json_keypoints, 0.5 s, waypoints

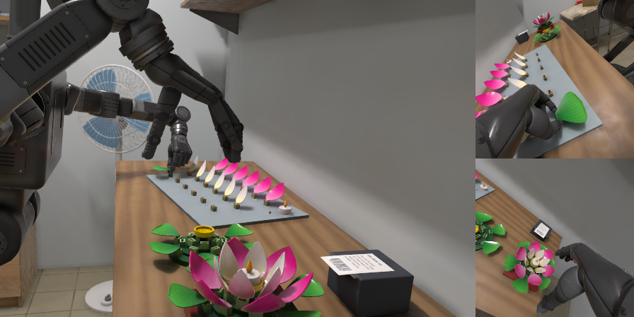R 328 -461 303, 0 0 -100, 100 0 0, 96, tips 15 -12 123, 21 106 124, 4 106 125, -13 107 122, -28 104 102. L 409 511 35, -25 -6 -97, -21 98 -1, 1, tips 15 -34 123, 16 -57 124, 7 -44 65, -10 -41 57, -21 -40 52. Base. Camera 233 -1069 425, 26 94 -21, 97 -25 6
{"right": {"points": [328.6, -461.3, 422.8, 270.3, -461.4, 302.9, 386.3, -461.4, 302.7], "thumb": [15.0, -12.0, 123.1], "index": [21.1, 105.6, 124.2], "middle": [4.0, 106.3, 125.3], "ring": [-12.5, 106.7, 121.6], "little": [-28.1, 104.4, 102.2]}, "left": {"points": [439.1, 517.9, 151.5, 407.2, 520.9, 35.3, 411.7, 500.4, 35.5], "thumb": [15.5, -34.2, 123.0], "index": [16.2, -56.7, 124.0], "middle": [6.7, -43.6, 64.5], "ring": [-10.1, -40.8, 57.5], "little": [-21.5, -40.4, 52.4]}, "base": [0.0, 0.0, 0.000]}

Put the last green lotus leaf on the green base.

{"right": {"points": [328.9, -460.8, 422.9, 270.6, -460.9, 303.1, 386.6, -460.8, 302.8]}, "left": {"points": [440.7, 518.0, 156.1, 408.9, 520.7, 39.9, 413.2, 501.1, 40.1], "thumb": [16.3, -44.4, 120.3], "index": [18.1, -46.7, 121.5], "middle": [6.7, -44.6, 63.0], "ring": [-10.0, -41.7, 56.7], "little": [-21.6, -41.7, 51.2]}}
